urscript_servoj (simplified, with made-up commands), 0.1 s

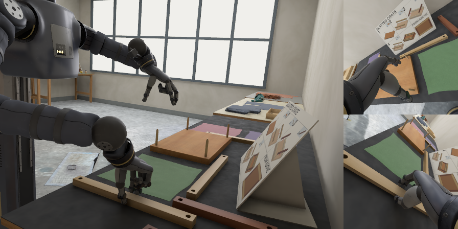R joints 27 46 -33 77 87 -69 -71, 510 -301 818, 0 0 -100, 27 96 0, 24, tips 15 26 124, 24 65 125, 7 65 125, -10 40 65, -21 39 58. L joints 68 32 -75 122 39 -97 79, 488 66 1025, 0 0 -100, -100 0 0, 96, tips 15 12 123, 24 -105 124, 6 -106 125, -9 -40 67, -22 -39 60. Torso joints 761. Base. Camera 708 -881 1160, -17 97 -19, 98 19 8
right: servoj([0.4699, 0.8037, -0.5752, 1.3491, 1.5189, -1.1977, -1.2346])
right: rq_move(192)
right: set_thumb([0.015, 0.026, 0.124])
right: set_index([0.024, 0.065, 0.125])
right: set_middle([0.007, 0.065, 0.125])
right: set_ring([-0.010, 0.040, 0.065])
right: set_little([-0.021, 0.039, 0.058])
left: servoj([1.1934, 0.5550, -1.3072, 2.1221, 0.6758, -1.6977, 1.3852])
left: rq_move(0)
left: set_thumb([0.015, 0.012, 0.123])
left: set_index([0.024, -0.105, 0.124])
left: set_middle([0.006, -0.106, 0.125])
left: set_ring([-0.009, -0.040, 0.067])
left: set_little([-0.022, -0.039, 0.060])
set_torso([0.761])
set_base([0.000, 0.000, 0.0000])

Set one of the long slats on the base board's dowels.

right: servoj([0.4762, 0.8219, -0.5684, 1.3839, 1.5232, -1.2132, -1.2053])
right: rq_move(234)
right: set_thumb([0.017, 0.046, 0.118])
right: set_index([0.023, 0.056, 0.122])
right: set_middle([0.006, 0.057, 0.122])
right: set_ring([-0.010, 0.040, 0.062])
right: set_little([-0.020, 0.039, 0.056])
left: servoj([1.1932, 0.5556, -1.3072, 2.1234, 0.6755, -1.6980, 1.3858])
left: set_index([0.024, -0.106, 0.124])
left: set_ring([-0.010, -0.040, 0.067])
left: set_little([-0.021, -0.039, 0.060])
